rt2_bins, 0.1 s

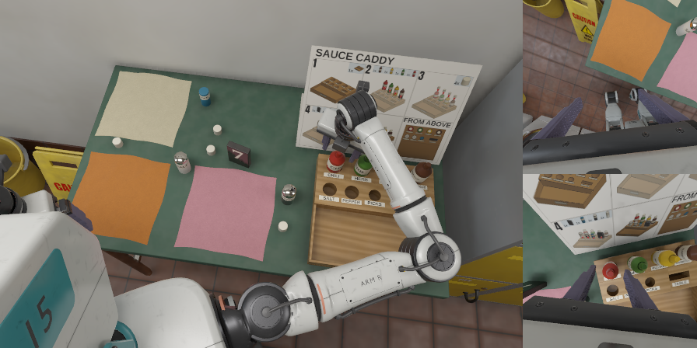R 351 -572 954, 12 -13 -98, -77 -64 0, 64. L 355 114 1032, 0 0 -100, 0 -100 0, 128. Base. Camera 13 -212 1838, 36 -15 -92, -36 -93 1

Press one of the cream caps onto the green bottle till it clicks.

0 135 140 135 128 129 139 133 128 128 128 128 128 128 0 128 128 128
